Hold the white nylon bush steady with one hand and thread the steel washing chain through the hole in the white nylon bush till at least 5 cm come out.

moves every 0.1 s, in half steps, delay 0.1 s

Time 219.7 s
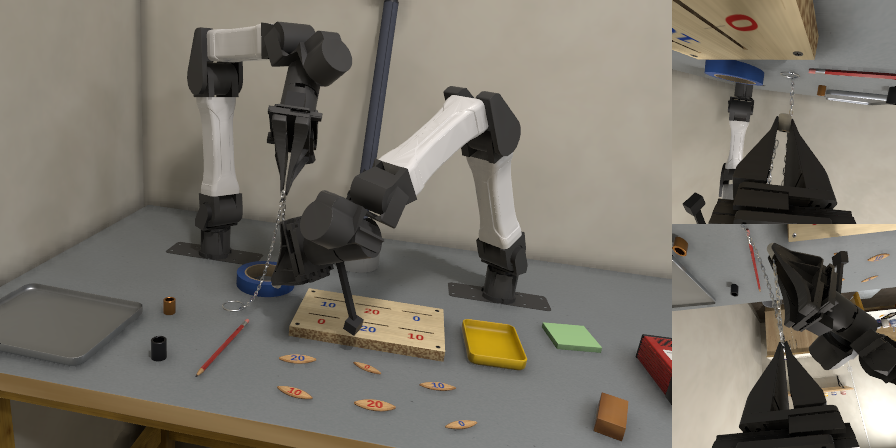C519 R487559457493572431599499488004 L486597458428541556439501421015

hold
hold
hold
hold
R502496494
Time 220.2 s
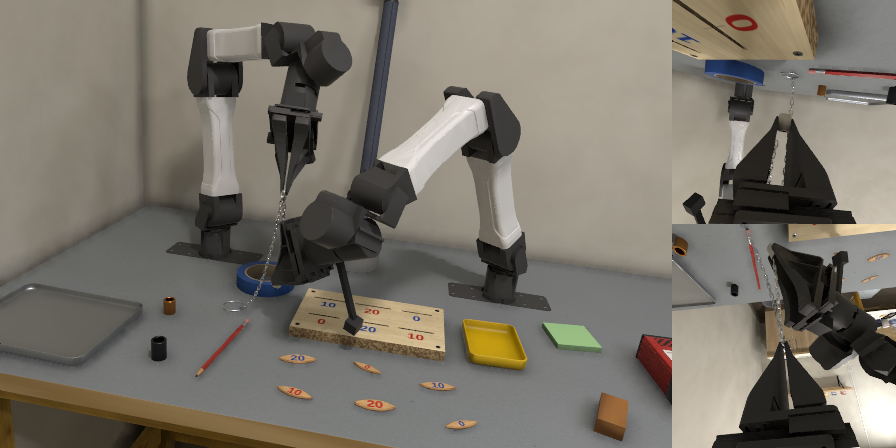C519 R487558457493572431599499488004 L486597458428541556439501421015

R503496492
R505498494
R505500494
R504502491
R504506491
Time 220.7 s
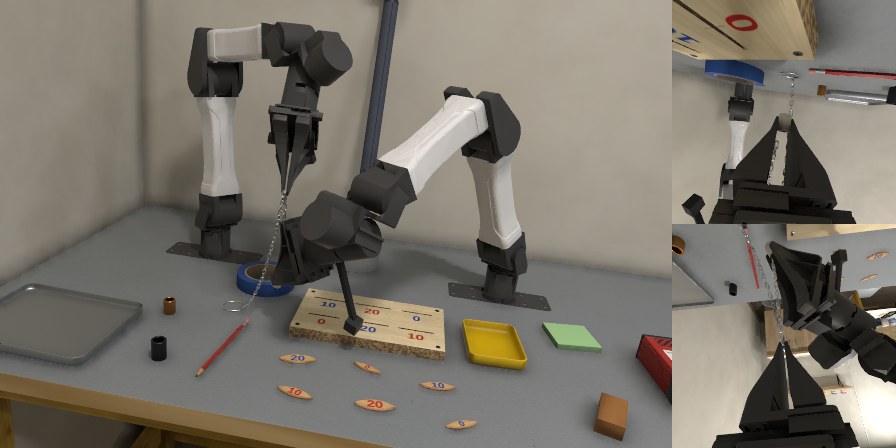C519 R488558456493571430599498488004 L486597458428541556439501421015

R504508491
R503508492
R502506494
hold
hold
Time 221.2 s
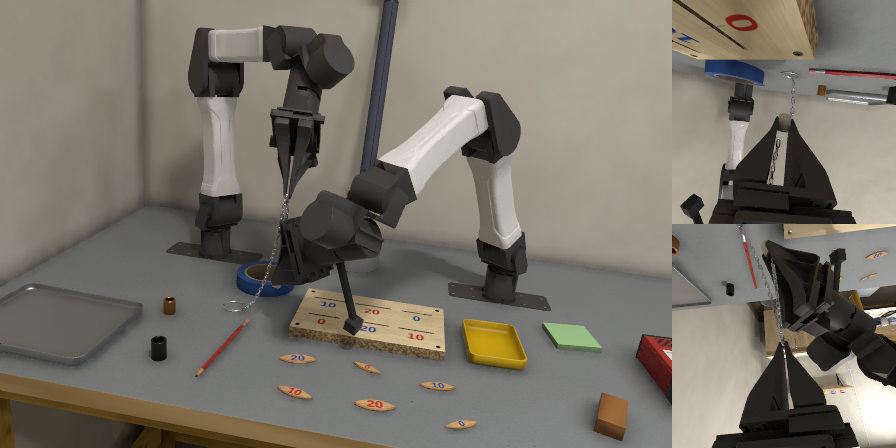C519 R488559455493571430599498488004 L486597458428541556439501421015

R500504497
hold
hold
R501502496
hold
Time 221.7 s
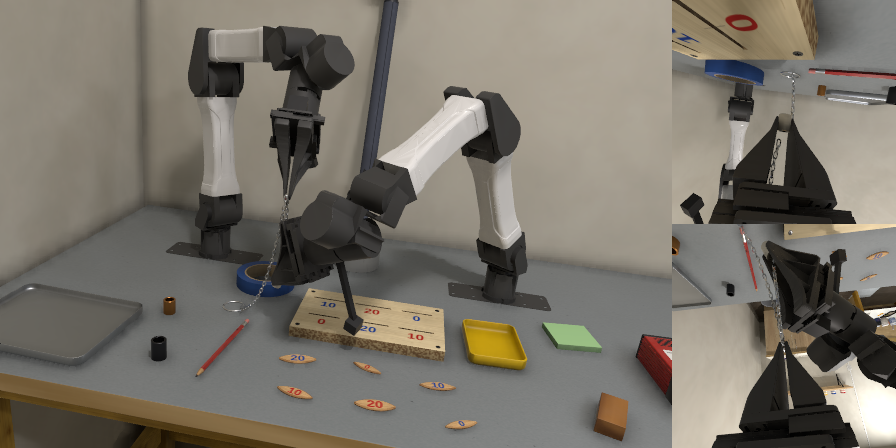C519 R489560455493571430599498488004 L486597458428541556439501421015

hold
R498502496
R500504497
R501508496
hold
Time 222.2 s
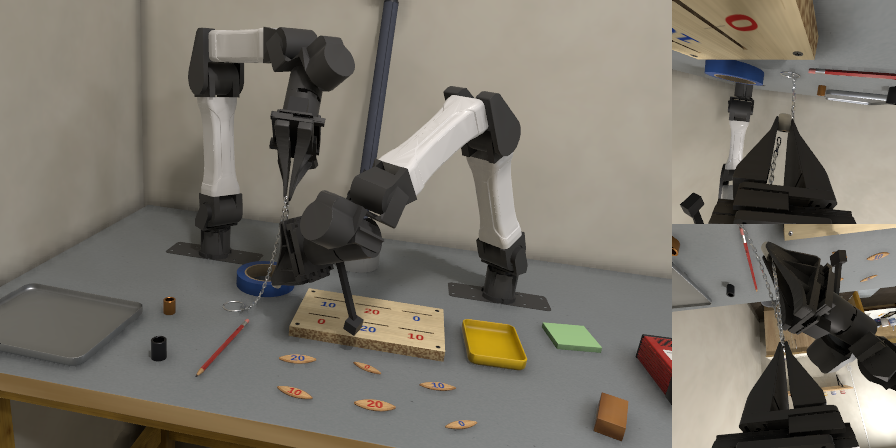C519 R488561455493571430599498488004 L486597458428541556439501421015

R498504496
R497504498
R497508498
R498508499
R498510499
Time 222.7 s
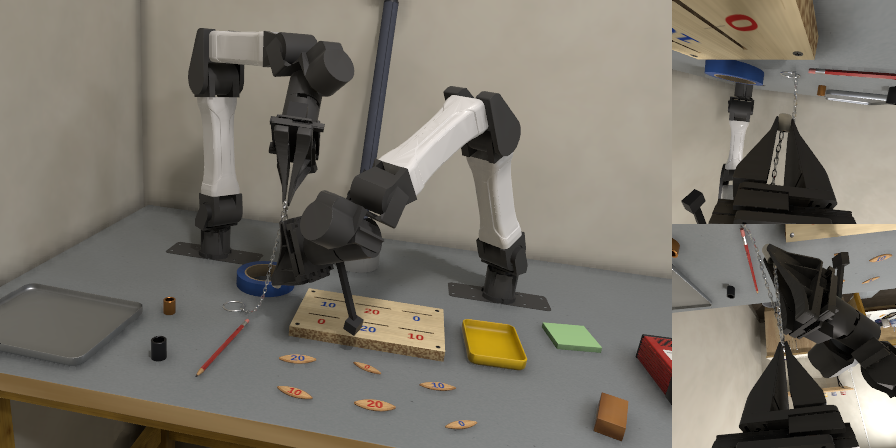C519 R488563454492572431599499488004 L486597458428541556439501421015

R498512499
R497516500
R497516500
R496520502496498499500
R495524504493498500500
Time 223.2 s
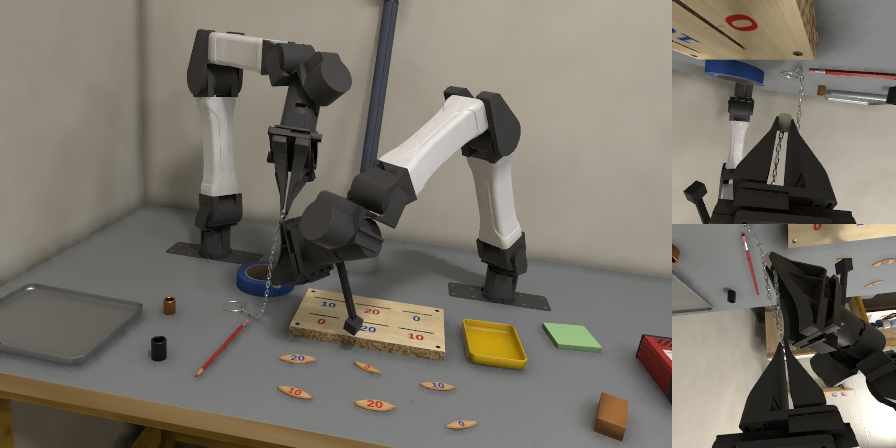C519 R488567454493571430599499488004 L486597458428541556439501421015

R490530507492500501500
R488534509490500500500
R491540508490500500500
R492544507489500502500
R496544502489500502500
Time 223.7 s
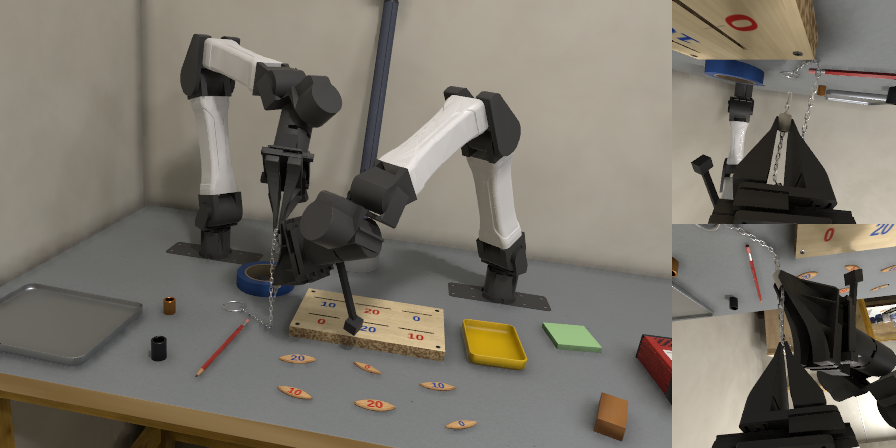C519 R486576456492566425599498488004 L486597458428541556439501421015

R499544502487500500500
R499538502489500502500
R497530500490500503500
R497520500492500501500
R497514500
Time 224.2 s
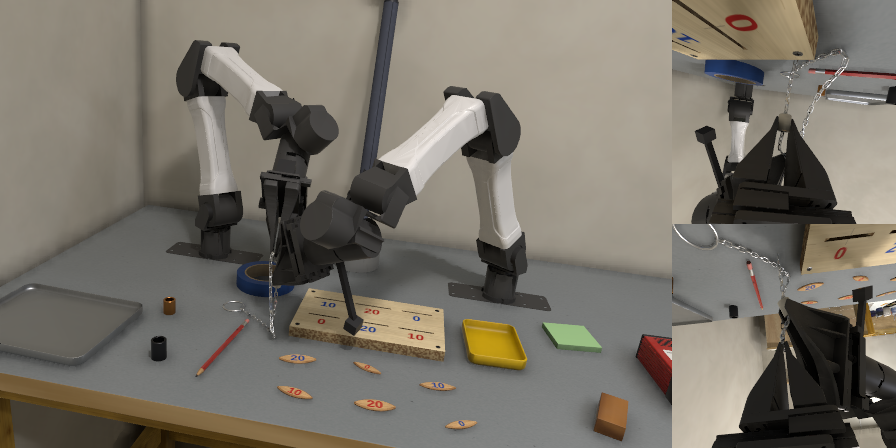C519 R485585457491560420599498488004 L486597458428541556439501421015

hold
hold
hold
R500500500
hold
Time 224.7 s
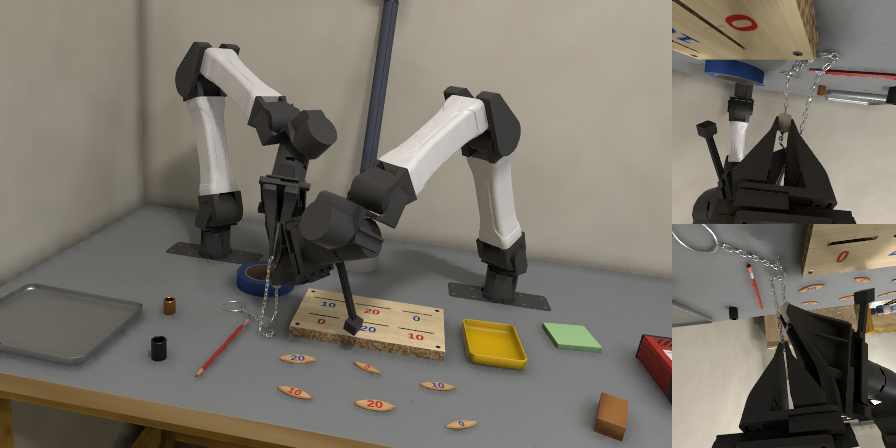C519 R485586457491559420599498488004 L486597458428541556439501421015

hold
hold
hold
hold
hold
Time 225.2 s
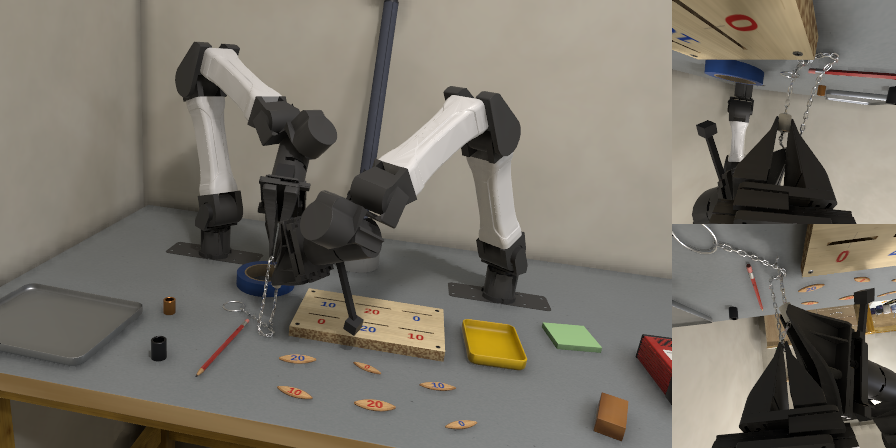C519 R485586457491559420599498488004 L486597458428541556439501421015

hold
R500500500500500500520
hold
hold
hold
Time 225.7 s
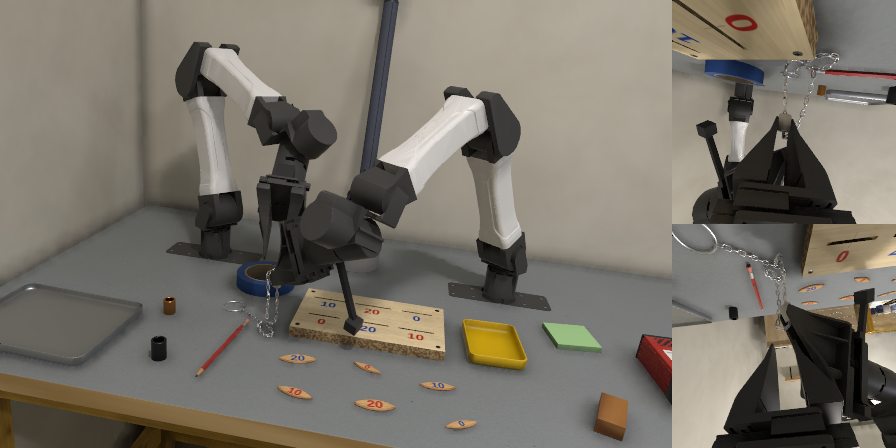C519 R485586457491559420599498488024 L486597458428541556439501421015

R499498502
R494494505
R485488514506500499503
R468476523511500498500 L500502497502498497500
R447468527515502496500 L499504494505494494500
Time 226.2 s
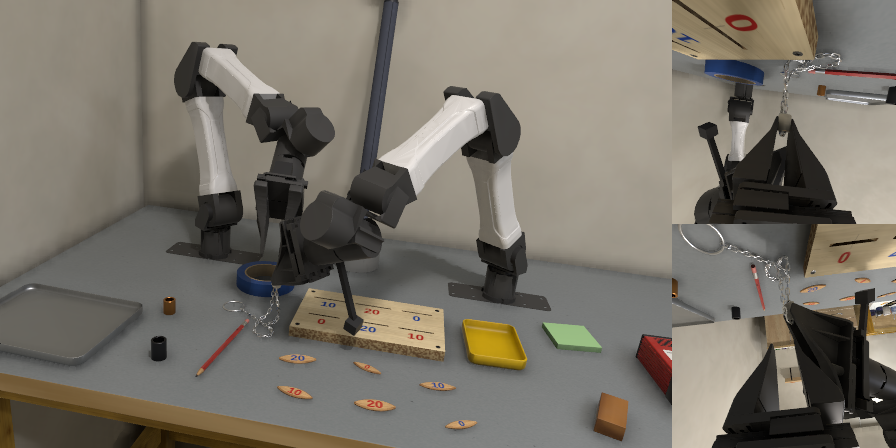C519 R482585459491562422599499488027 L486597458428542556439501421015

R428466526517502498500 L498508489508490489500
R413472522518502496500 L498510489512486484500
R403482519518502496500 L496512485516480479500
R397490520515502496500 L496514485518476476500
R398492519515500496500 L496514482519476474500
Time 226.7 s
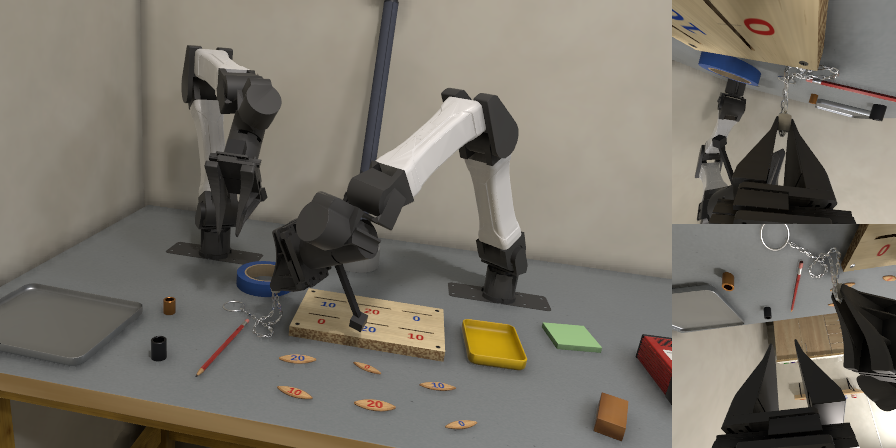C519 R460579464491573432599498485027 L486599456427546551452518414015

R394492515515500496503 L498514479520476473500
R395494513515500496500 L497514480519476474500
R396494515515500496500 L499514482519476474500
R400494517515502496500 L499514482519476472500
R401494518515502496500 L497514480519476472500
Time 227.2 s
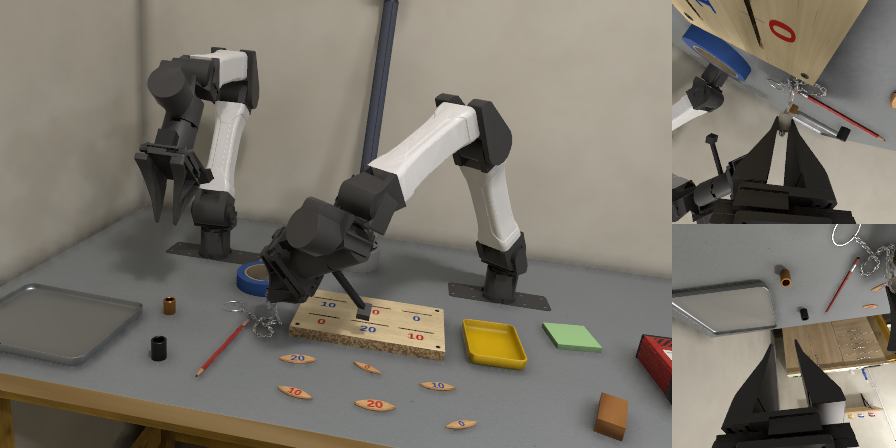C519 R434578467492581442599498483030 L485602452429555545476541412015

R407494520514502498500 L497514480520476473500
R418494516512500497500 L499516482520476473500
R439496511510500497500 L500516483520474473500
R461498506507500498500 L500514483519474472500
R480498503 L499514484520476473500
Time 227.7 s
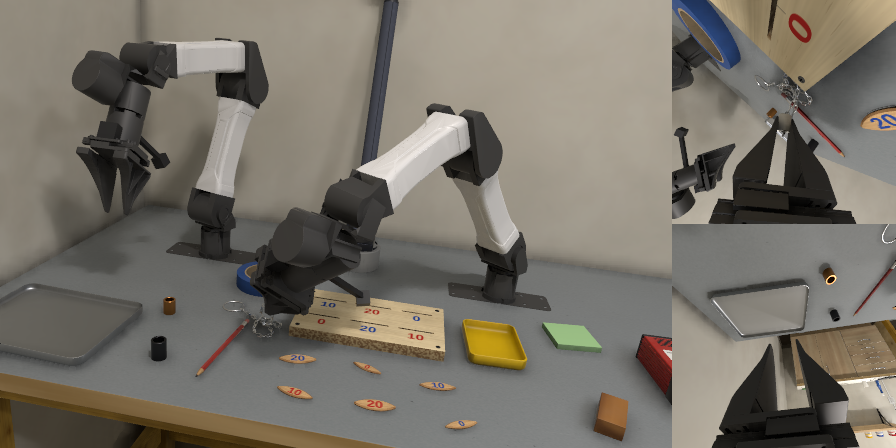C519 R417577471492586450598499482030 L485606448434563540505557418015

L499514484519476474500
L502514487520476473500
L502514487519476472500
L500514487518476473500
L501512488518478476500
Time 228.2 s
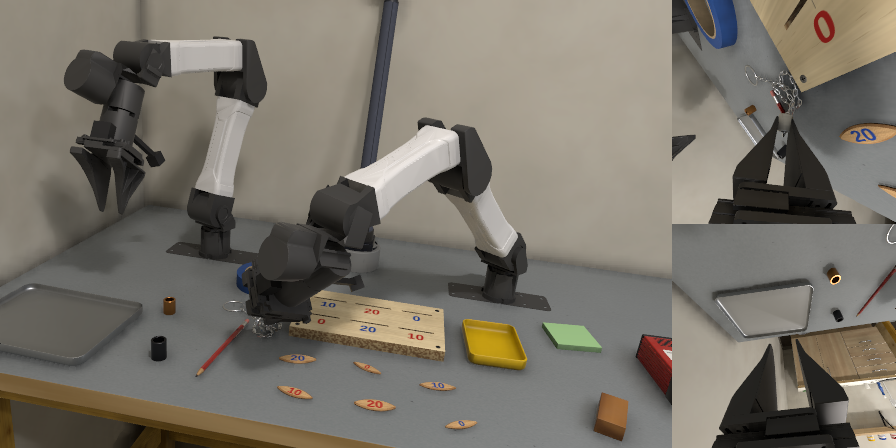C519 R416577471492587451598499482030 L485608445441571539534565432015

L500510490516480479500
L500508490512486484500
L500514487508490489500
L497520480506492492500
L500526480506492492500
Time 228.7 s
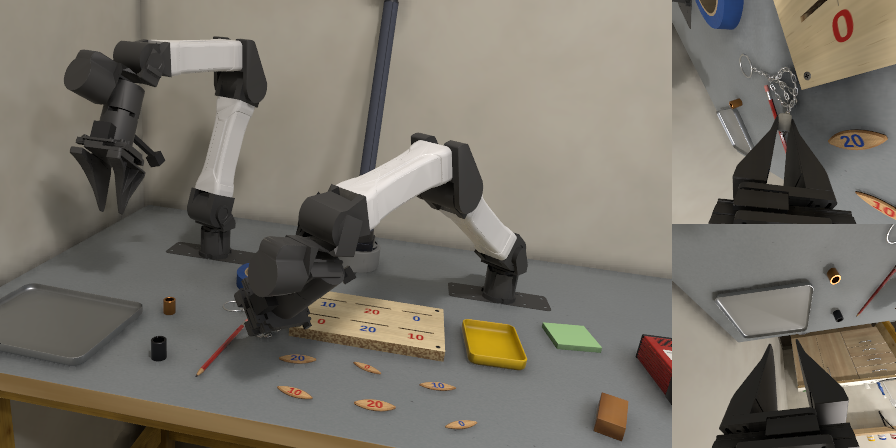C519 R416577471492587451598499482030 L485611442446574540549566443015

L499526482504492491500
L498522486503492492500
L497518488504494495500
L498510489501496498500
L497508490
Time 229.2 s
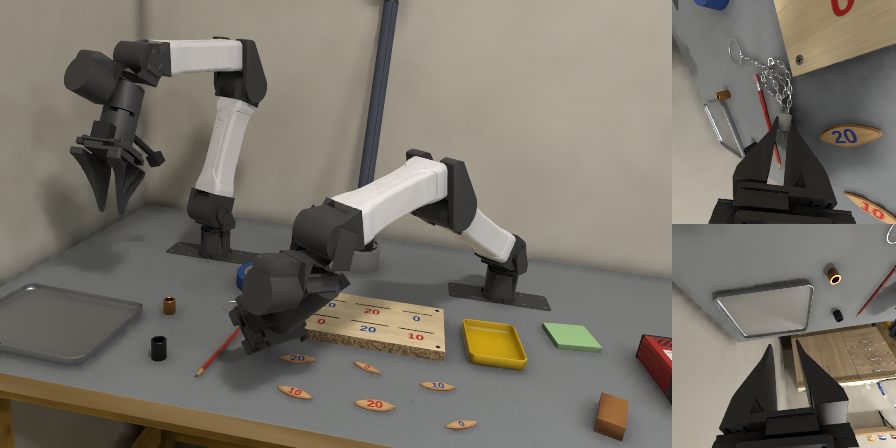C519 R416577471492587451598499482030 L485616440449576540556565449015

hold
hold
L502506497500498500510
L503508500501498498512
L506512502
L513514500
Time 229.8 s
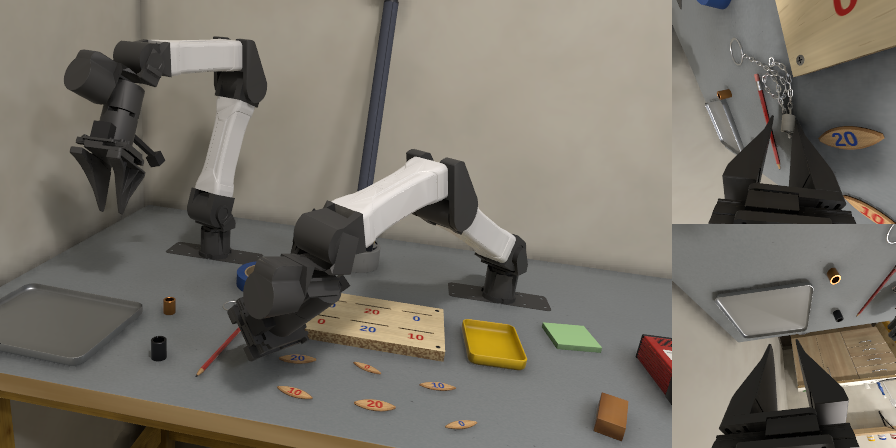C519 R416577471492587451598499482030 L483613439446574539553567448027

L517506498
L522498501
L528486499
L536470499499500494504
L539460502
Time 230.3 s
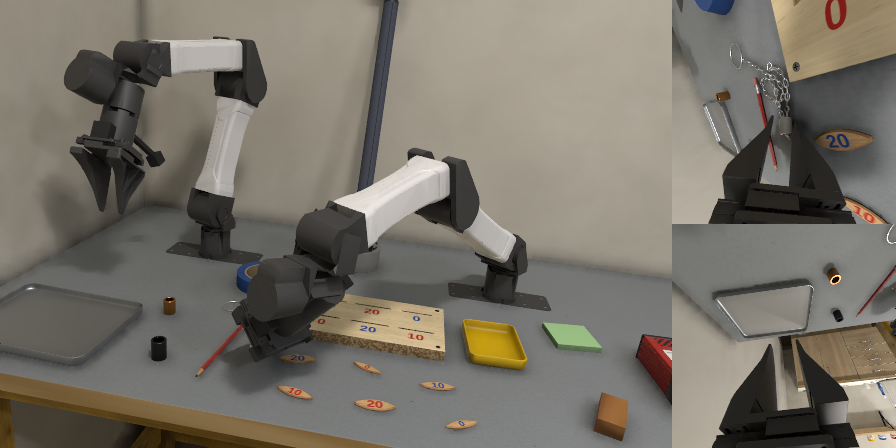C519 R416577471492587451598499482030 L486612439447575541555566449028

L543456510497500498503
L555458524
L568456533498500496503
L577452543
L583448550
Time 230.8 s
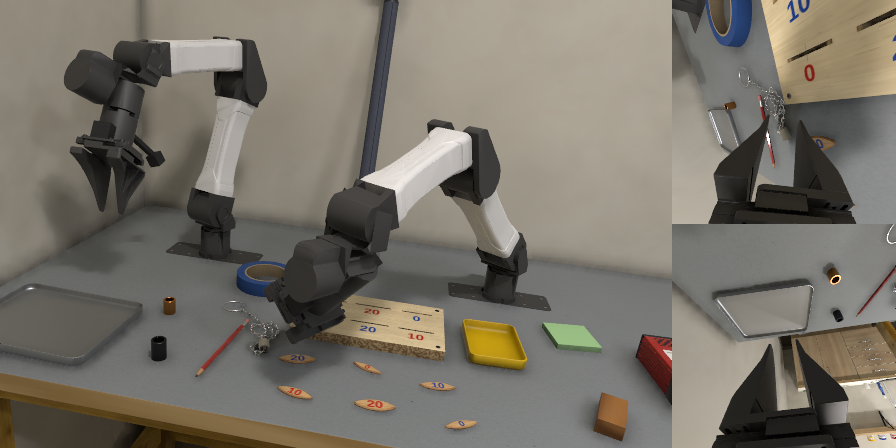C519 R416577471492587451598499482030 L498601444447575539555565448037

L575454549
L566458542501500498503
L549468532
L534478521
L517486510
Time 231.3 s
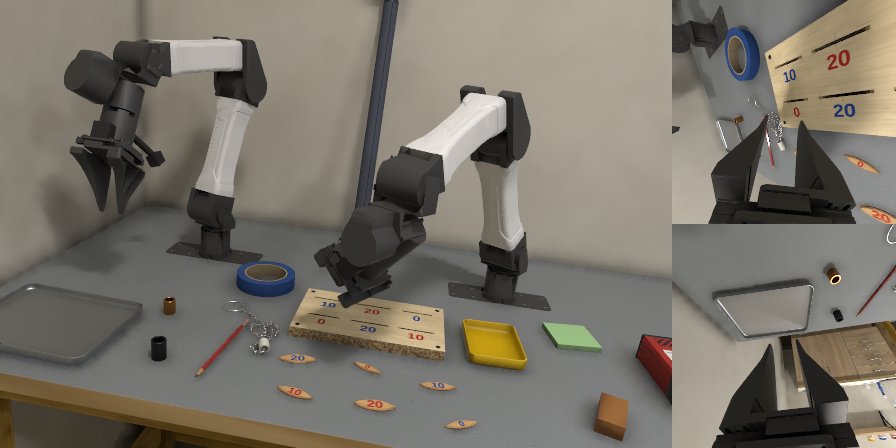C519 R416577471492587451598499482030 L513592453448576540555565448040

hold
hold
hold
L496484492
L494482491495500504500
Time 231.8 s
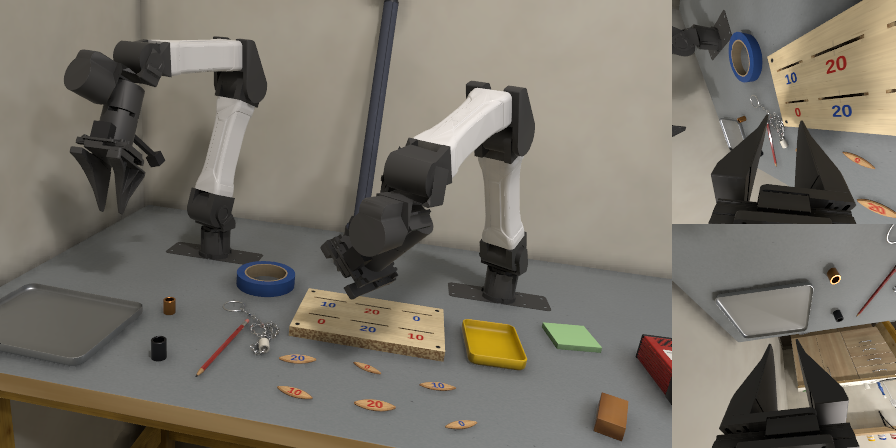C519 R416577471492587451598499482030 L515593456449576541557565450040

hold
hold
hold
hold
hold
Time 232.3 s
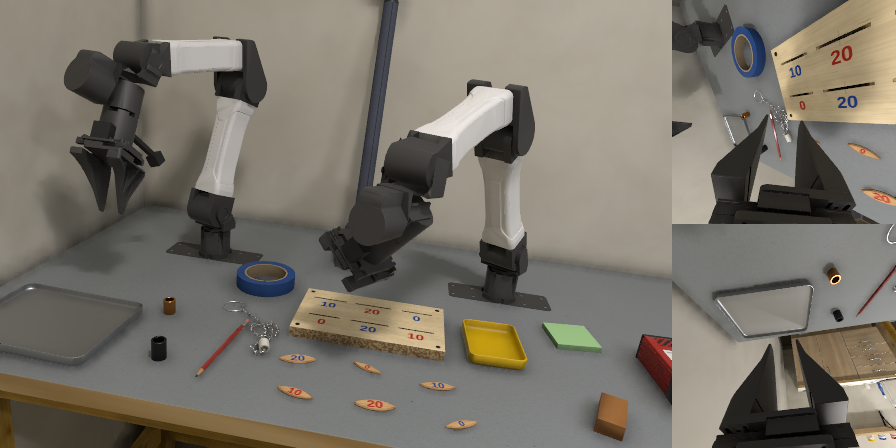C519 R416577471492587451598499482030 L514591454448576540556565449040

hold
hold
hold
hold
hold
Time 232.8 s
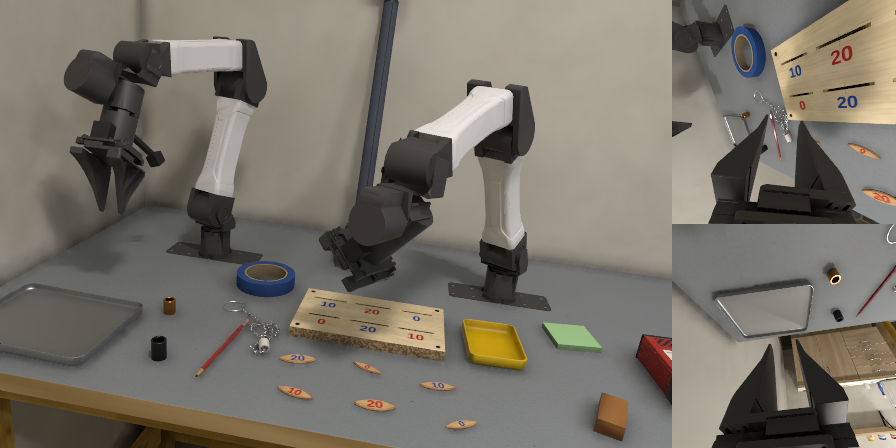C519 R416577471492587451598499482030 L514591454448576540556565449040

done
